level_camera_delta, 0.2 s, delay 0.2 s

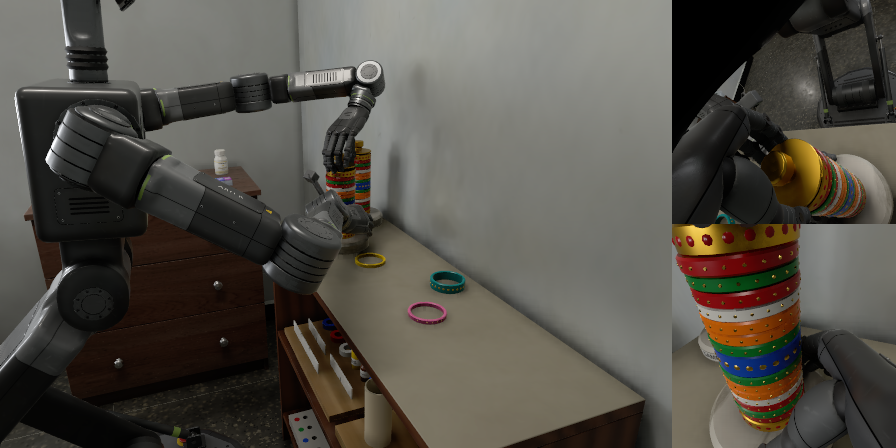R 10 430 1162, -26 71 65, 86 -15 49, 96, tips 17 -10 123, 21 105 124, 4 105 125, -13 105 122, -28 102 104. L 8 262 1177, 0 100 0, 61 1 79, 65, tips 13 -8 124, 20 -87 125, 3 -88 126, -12 -80 122, -28 -83 109. Base. Camera 475, 0 34 94, 100 1 0

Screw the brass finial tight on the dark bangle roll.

R501504498499500500499t493504501i500500500m500500500r498499500l500501499 L499499501500500500508t500505500i500495500m500495500r500493500l500493499 B500500500
